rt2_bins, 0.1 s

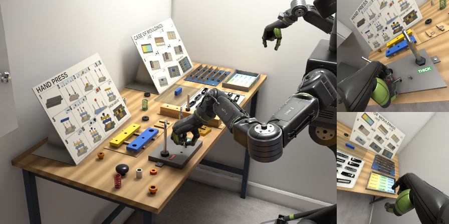R 343 -419 232, 0 1 -100, 94 -34 0, 27, tips 15 18 125, 15 76 126, 7 44 74, -10 40 66, -21 39 60. L 438 342 51, -1 1 -100, -95 -31 0, 0, tips 18 -36 106, 19 -53 108, 7 -45 64, -10 -42 57, -22 -41 52. Base. Camera -90 1571 828, 39 -81 -43, -90 -44 2

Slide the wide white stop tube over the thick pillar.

0 128 128 128 128 128 128 183 128 128 128 128 128 128 128 128 128 128 128 128 128 128 128 129 128 135 150 133 117 255 128 128 128 128 128 128 128 128 127 128 128 127 128 128 128 128 128 128
